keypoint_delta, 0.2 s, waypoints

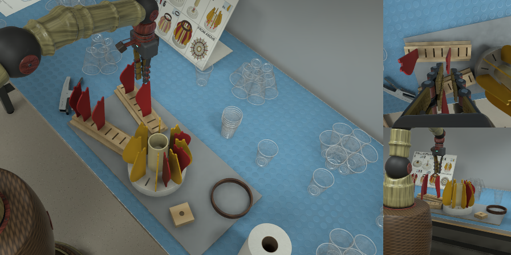R -71 1016 934, -1 100 -1, 58 0 -81, 14. Base. Camera 2096, 8 81 58, 100 -9 0

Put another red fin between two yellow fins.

R499506500500499500500499499
